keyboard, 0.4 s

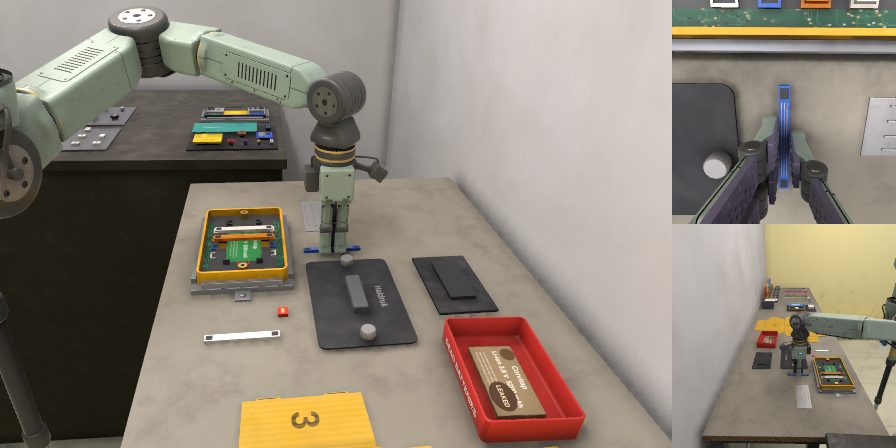R 8 439 757, 0 100 0, -14 0 99, 8. Base. Camera 459, 2 47 88, 100 -3 0

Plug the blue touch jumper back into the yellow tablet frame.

> r10 x8
